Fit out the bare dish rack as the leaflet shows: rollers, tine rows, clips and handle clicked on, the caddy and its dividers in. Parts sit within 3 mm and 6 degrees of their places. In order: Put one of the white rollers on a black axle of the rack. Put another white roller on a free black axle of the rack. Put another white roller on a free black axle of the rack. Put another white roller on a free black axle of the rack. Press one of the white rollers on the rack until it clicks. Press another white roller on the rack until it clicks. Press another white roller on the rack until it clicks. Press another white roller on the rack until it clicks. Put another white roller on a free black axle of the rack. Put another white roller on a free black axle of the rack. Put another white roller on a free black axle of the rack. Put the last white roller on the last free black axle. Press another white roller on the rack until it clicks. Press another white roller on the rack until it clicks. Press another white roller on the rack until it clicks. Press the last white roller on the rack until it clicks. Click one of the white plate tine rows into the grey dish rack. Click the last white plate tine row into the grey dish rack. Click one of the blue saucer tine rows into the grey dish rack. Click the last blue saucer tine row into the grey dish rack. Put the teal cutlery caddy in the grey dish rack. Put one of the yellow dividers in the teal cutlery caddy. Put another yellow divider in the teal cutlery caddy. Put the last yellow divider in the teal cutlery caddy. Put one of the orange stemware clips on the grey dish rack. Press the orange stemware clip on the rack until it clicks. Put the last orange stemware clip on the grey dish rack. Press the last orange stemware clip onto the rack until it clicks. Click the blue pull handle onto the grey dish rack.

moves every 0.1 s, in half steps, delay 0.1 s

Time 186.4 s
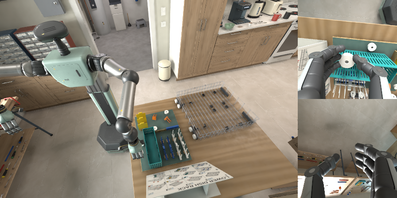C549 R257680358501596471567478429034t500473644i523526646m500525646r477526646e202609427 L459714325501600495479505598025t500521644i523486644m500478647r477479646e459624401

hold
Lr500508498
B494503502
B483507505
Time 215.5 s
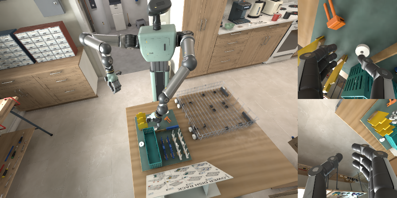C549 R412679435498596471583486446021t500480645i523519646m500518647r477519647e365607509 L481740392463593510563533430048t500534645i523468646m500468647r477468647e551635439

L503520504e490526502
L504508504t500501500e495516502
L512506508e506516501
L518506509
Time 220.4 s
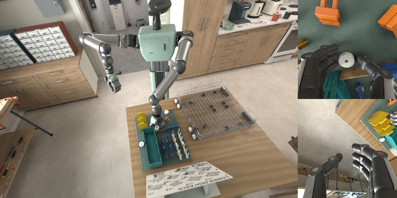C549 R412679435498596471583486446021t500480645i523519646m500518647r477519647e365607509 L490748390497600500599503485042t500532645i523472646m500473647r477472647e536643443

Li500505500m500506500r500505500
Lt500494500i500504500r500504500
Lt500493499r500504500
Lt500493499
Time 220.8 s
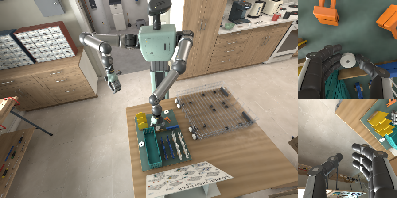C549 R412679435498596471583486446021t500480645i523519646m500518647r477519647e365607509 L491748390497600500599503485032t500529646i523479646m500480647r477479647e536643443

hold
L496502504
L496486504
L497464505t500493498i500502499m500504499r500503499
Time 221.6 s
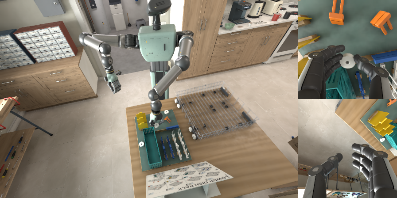C549 R412679435498596471583486446021t500480645i523519646m500518647r477519647e365607509 L490733390495600500599505485023t500523644i523487644m500482646r477480647e541634441

L501406503t500489496r500512496e503440504
L503428504502500501500t500488496i500501500m500509497
L503458504t500490497m500507498r500511497
Lt500494499i500498501m500505499r500509498
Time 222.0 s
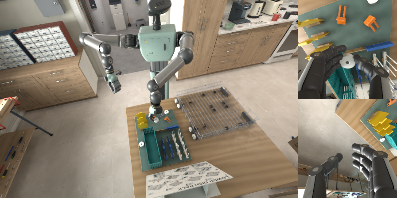C549 R412679435498596471583486446021t500480645i523519646m500518647r477519647e365607509 L490714390495600500599505485023t500523644i523489644m500483646r477480647e544620441

hold
Lt500494499i500497501m500504499
Lt500495498r500506498
Lt500495498i500498500m500503499r500505498
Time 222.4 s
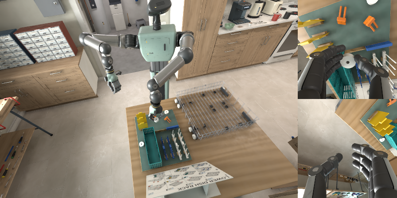C549 R412679435498596471583486446021t500480645i523519646m500518647r477519647e365607509 L490714390495600501599505485024t500525645i523486645m500483647r477481647e544620441

Lt500496499m500502500r500504499 B499504503
Lm500502499r500506498 B496514514
Lt500493498m500504499r500507498 B491529528
Li500501500 B487541540
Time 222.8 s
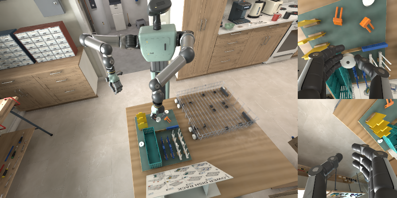C549 R420680432500596471585485450021t500480645i523519646m500518647r477519647e373606505 L500714391496600501599504489025t500525645i523485645m500483647r477481647e555620445

Lt500492498 B484551550
B483554553
B483554553
B485546545
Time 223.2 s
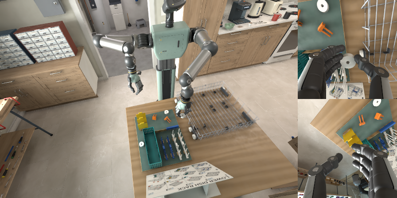C549 R467679428503596472592487464021t500480645i523519646m500518647r477519647e404606491 L551714399494600500600506505024t500525645i523486645m500483647r477481647e594620460

Lt500494499 B488535536
B493521523
B498509511
Lt500495498i500499500m500503499r500506498 B503511512
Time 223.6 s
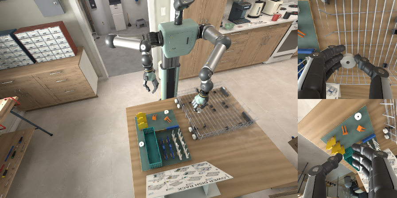C549 R486679428505596472595486471021t500480645i523519646m500518647r477519647e419607487 L573714406494600499599506512024t500525645i523486645m500483647r477481647e610620470

B507524525
B509539539
Lt500495499 B511550550
Lt500492498i500501500m500504499r500507498 B512556556
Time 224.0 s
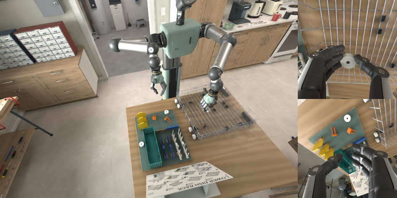C549 R506680422509596473597485479021t500480645i523519646m500518647r477519647e434606477 L595714408496600499598504521025t500525645i523485645m500483647r477481647e625620474

Lt500491498 B511554554
B509547548
Lt500493498 B507535537
B505521523
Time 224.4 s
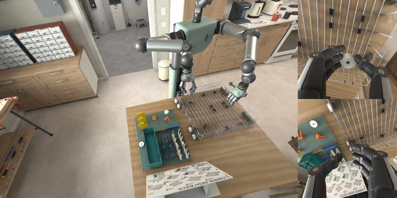C549 R558679420512596474599487495021t500480645i523519646m500518647r477519647e478607461 L648714421494600498593506537024t500524645i523486645m500483647r477481647e668620492

Lt500494499
Lt500495499i500499501
Lm500503499
Lt500495499i500499500r500506498
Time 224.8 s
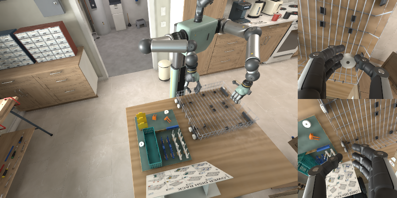C549 R559680419513596474599486497021t500480645i523519646m500518647r477519647e481607459 L649714421495600498592505538024t500525645i523485646m500483647r477481647e670620494

hold
Lt500496499i500499500m500502499
Lr500505498
hold
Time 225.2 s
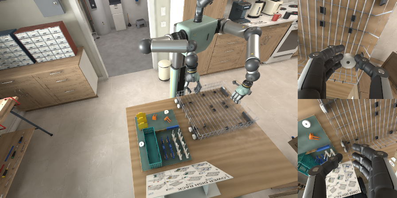C549 R561679420513596474599486497021t500480645i523519646m500518647r477519647e482607459 L650714422495600498592505538025t500526645i523485646m500483647r477481646e670620494

hold
R524508508501498502500 L507498515504494507500t500494499
R555518519504496502500 L517500527508486516500t500494498i500501499m500503499r500506498
R584528524505494504500 L528502537512478526500
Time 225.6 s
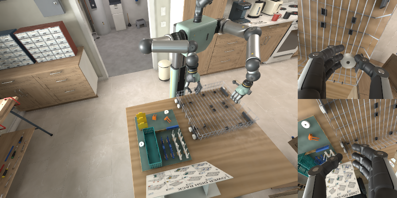C549 R565682421512596476599487498021t500480645i523519646m500518647r477519647e487604456 L651714424490600501590509543025t500525645i523485646m500483646r477481646e674621495

R599534529506492506500e599468451 L531502544516472533500
R603538531506492506500e612474452 L534502554519468538500t500493498
R602538530507492503500e611486458 L534502561522464543500t500491498i500501500m500505499r500508498
R600538531507492503500e614496463 L535500566522462545500e575536547
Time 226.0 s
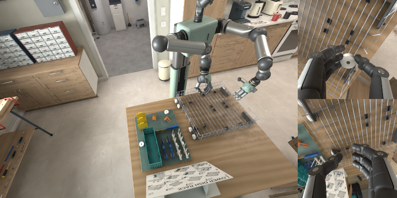C549 R588690427510598481600491503021t500480645i523519646m500518647r477519647e510598446 L658715434462592509573524565024t500525645i523486645m500483646r477481646e689627502

R601538533507490503500e620502469 L536500567523460547500t500490497i500502500m500505498e576536556
R606538532507490503500 L537500569523460547500m500506498r500509497
R608538531507492503500 L536504567524462544500t500491497m500505498
R605538530506492506500 L532504558521468541500t500492498i500499500r500507498
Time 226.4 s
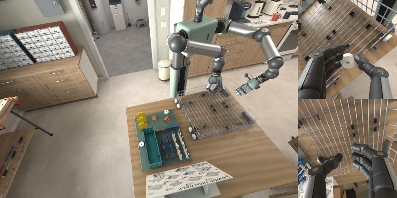C549 R611699434508599487599494509021t500480645i523519646m500518647r477519647e536600440 L665715448431572507540530586024t500524645i523487645m500483646r477481646e706636516

R602540530506492506500e623524502 L526502552519470538500t500493498r500506498
R601540528507490503500e616526511 L524506553518470536500t500494499m500504499
R602540530507490503500e613534518 L526512559519468538500t500495499i500499501m500503499r500507498
R602538530507492503500e613540525 L527522561521466541500t500494499m500504499
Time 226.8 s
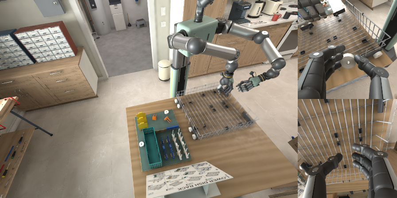C549 R634708440504600493599497516021t500480645i523519646m500518647r477519647e562606442 L672716459414550497511524596024t500525645i523486645m500483646r477481646e715647531

R604538529507492503500e615542536 L529532564524462544500t500494498m500503499
R601538528505492504500e610542546 L528538558520466542500
R595536527504492502500e605544554 L522540553517470534500r500505498
R578530522506492501500 L513532539514476526500t500496499i500499500m500502499
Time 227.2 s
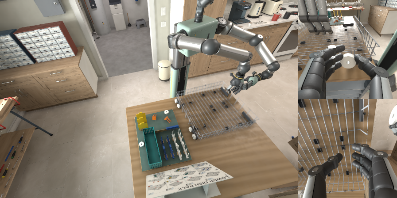C549 R656717447500600498598500522021t500480645i523519646m500518647r477519647e587615452 L678724471405524480481508598024t500525645i523486646m500483646r477481646e719662547

R560522516 L508524531511482521500
R530512509502498499500 L501512516505490511500
L497502507t500495499r500506499
L494496502500500500500t500494498m500503499
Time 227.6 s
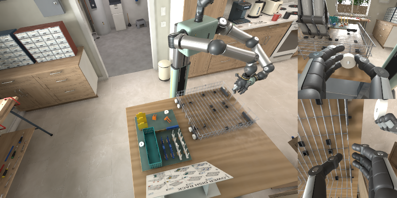C549 R665721449500600500597500524021t500480645i523519646m500518647r477519647e595619458 L681727475405516472472501596025t500525645i523485646m500483646r477481646e718667552

Li500501499r500506498
hold
hold
L494498502t500493498r500507498
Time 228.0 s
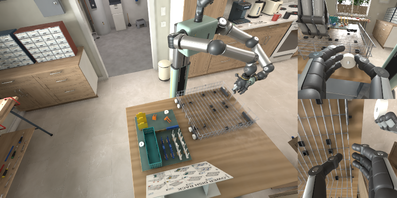C549 R665721449500600500597500524021t500480645i523519646m500518647r477519647e595619458 L680727475405516473472500596024t500525645i523486645m500483646r477481646e718667552

R496500500 Lt500492498m500504499
L493496500i500501500
Lr500508498
R496498500
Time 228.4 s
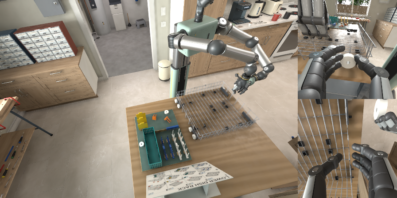C549 R665721449500600500597500524021t500480645i523519646m500518647r477519647e595619458 L680727475405516473472501596024t500525645i523486645m500483646r477481646e718667552

hold
R498504501 Lt500493498i500499500
R501516502498500501500 Lr500507497
R503526501 Lt500494498
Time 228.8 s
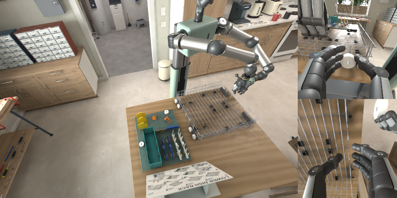C549 R665722449500600500597500524021t500480645i523519646m500518647r477519647e595620458 L680727475405516473472501596024t500525645i523486645m500483646r477481647e718667552

R500530500 L497498502r500507498
R496530500 Lt500493498
R497530502 Lt500492498i500501500
R497522502 Lt500491498r500508498
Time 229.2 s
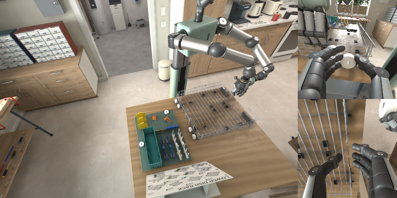C549 R666730448499600500597501524021t500480645i523519646m500518647r477519647e598626459 L680727475405516473472501596024t500525645i523486645m500483646r477481646e718667552

hold
Lt500492498
Lt500493498
Lt500494498i500499500r500507497
Lt500495499m500503499
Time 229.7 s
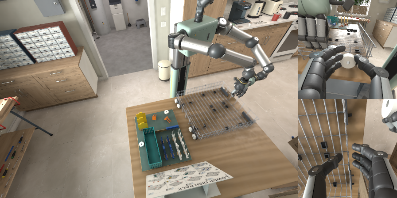C549 R666731449500600500597500524021t500480645i523519646m500518647r477519647e598627459 L680727475405516473472501596024t500525645i523487645m500483646r477481647e718667552

Rt500502500i500499500m500498500r500498500 Lr500507498
Rt500505500i500496500m500494500r500495500
Rt500505500r500495500 Lt500493498
Rt500505500i500496500m500494500r500495500
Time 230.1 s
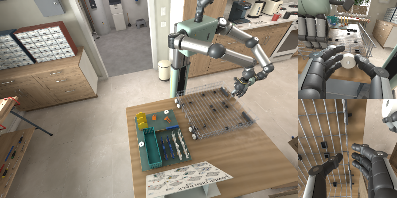C549 R666731449500600500597500524015t500482645i523517646m500515647r477516647e598627459 L680727475405516473472501596025t500525645i523486645m500483646r477482646e718667552

Rt500505500i500496500m500494500r500495500
Rt500505500i500496500m500494500r500495500
Rt500505500i500496500m500494500r500494500
Rt500505500i500496500m500495499r500494500
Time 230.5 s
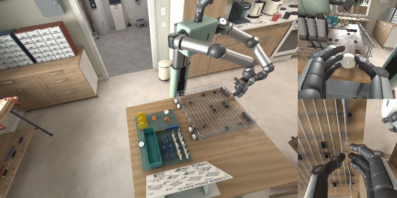C549 R666731449500600500597500524003t500488645i523513646m500509647r477510647e598627459 L680727475405516473472501596024t500525645i523486645m500483646r477481646e718667552

Rt500505500i500496500r500495500
Rt500505500i500495500
Ri500495500m500498500
Rt500501499i500498500m500499499
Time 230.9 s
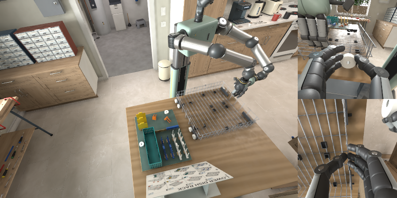C549 R666731449500600500597500524000t500492646i523508647m500507647r477505647e598627459 L680727475405516473472501596024t500525645i523486645m500483646r477481646e718667552

Rt500505498m500496499r500498499
hold
Rr500498499
R496490500
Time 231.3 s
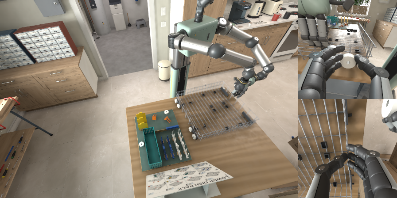C549 R666731449500600500597500524000t500493645i523506646m500507648r477504646e598627459 L680727475405516473472501596024t500525645i523486645m500483646r477481646e718667552

R493480500502500496500m500495498r500498499
R488468500502502492500t500510495i500496498m500492497r500494498
R485456498501502490500t500523486i500487494m500485493r500484493
R482446497502500489500t500534475i500480489m500479489r500477487e462462474
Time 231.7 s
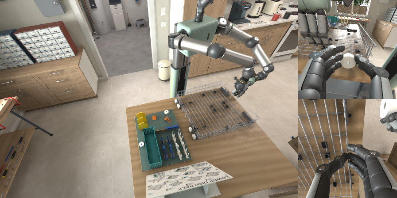C549 R665727449503600501597497523000t500495645i523507646m500505647r477505647e592623455 L680727475405516473472500596024t500525645i523486645m500483646r477481646e718667552

R482438497502500489500t500533473i500481489m500479488r500477486 L490496504
R483440499502500489500t500531475i500485492m500475486r500481489 L483500499
R487448501502500489500t500527478i500494497r500490495 L473502496
R491468501i500496498 L468502494500502500500
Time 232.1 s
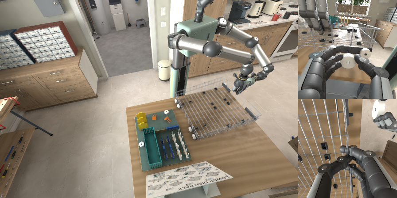C549 R661716447511599502597489523000t500503640i523491639m500511649r477490639e582615449 L678728474405516473472501596024t500525645i523486645m500483646r477481646e718669553

R497484502501500497500t500525480r500493496 L471502495
L482502497
hold
hold
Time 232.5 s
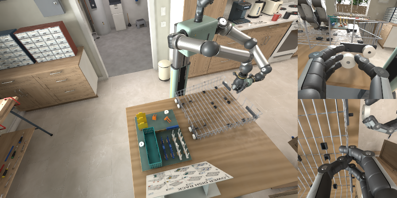C549 R661714447513599503596487524000t500503640i523492639m500511649r477490640e581615448 L674728473405516474473500596024t500525645i523486645m500483646r477481646e717671553

hold
L482488497
L471480492498498501500
L470484493
